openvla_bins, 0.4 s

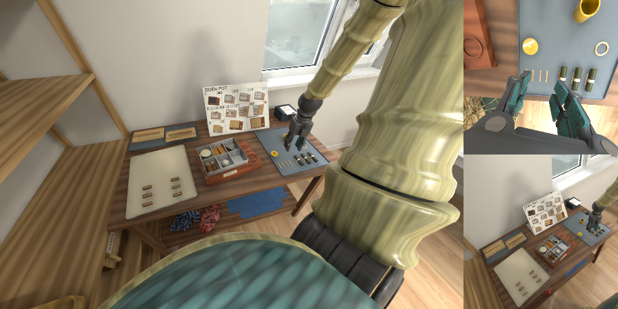R 304 -44 768, -1 70 71, 100 -4 6, 47. Head -33 46. Camera 652, 0 -70 -72

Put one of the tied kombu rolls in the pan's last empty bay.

176 138 149 128 101 100 106 128 128
